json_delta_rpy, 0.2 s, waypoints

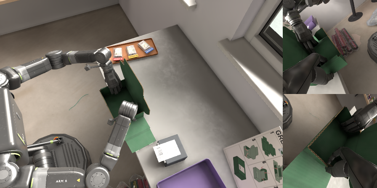R 632 -104 791, 28 -32 -90, 1 94 -33, 39, tips 19 44 124, 22 57 122, -1 141 112, -16 133 108, -28 100 105. L 580 127 784, -1 7 -100, -6 100 7, 9, tips 14 -41 124, 21 -65 125, 4 -66 124, -12 -65 121, -27 -65 109. Base. Camera 480 -507 1817, 21 45 -87, 92 -40 1

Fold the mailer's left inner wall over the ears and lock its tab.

{"right": {"position": {"x": -1.3, "y": -3.0, "z": -10.2}, "rotation": {"roll": -2.8, "pitch": 0.9, "yaw": 0.0}, "grip": 0.25, "thumb": {"thumb_x": 0.6, "thumb_y": 21.0, "thumb_z": -10.0}, "index": {"index_x": -0.7, "index_y": -11.7, "index_z": -4.9}, "middle": {"middle_x": 4.5, "middle_y": -7.0, "middle_z": 5.2}, "ring": {"ring_x": 0.1, "ring_y": 0.1, "ring_z": -0.1}, "little": {"little_x": -0.1, "little_y": 0.1, "little_z": 0.1}}, "left": {"position": {"x": -0.1, "y": -2.5, "z": 0.2}, "rotation": {"roll": -1.6, "pitch": -0.2, "yaw": 0.0}, "grip": 0.09, "thumb": {"thumb_x": 0.0, "thumb_y": 0.5, "thumb_z": 0.1}, "index": {"index_x": 0.0, "index_y": -0.2, "index_z": -0.1}, "middle": {"middle_x": 0.0, "middle_y": -0.6, "middle_z": 0.1}, "ring": {"ring_x": 0.0, "ring_y": -0.1, "ring_z": 0.1}, "little": {"little_x": -0.1, "little_y": -0.8, "little_z": 0.0}}, "base": {"forward": 0.1, "left": 0.0, "turn_left": 0.0}}
